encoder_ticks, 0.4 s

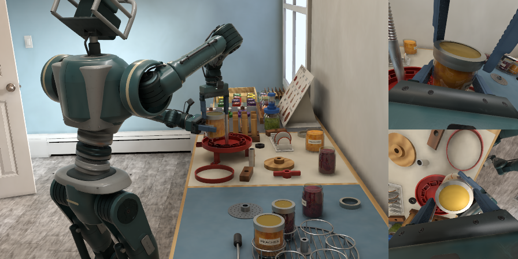R joints 119 23 -129 90 -61 66 164, 501 -133 224, 0 0 -100, -92 39 0, 93. L joints 60 19 -90 81 12 13 -130, 502 -142 169, 26 -96 -9, -97 -26 0, 81. Torso joints 463. Base. Camera -971 -1241 699, 74 61 -28, 63 -78 -5
3397,2312,575,3069,1350,2796,3914,93,2730,2267,1025,2967,2180,2199,568,81,463,0,0,2048

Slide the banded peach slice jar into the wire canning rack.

3368,2333,623,3071,1309,2825,3603,92,2731,2268,1027,2969,2180,2198,567,71,464,0,0,2048
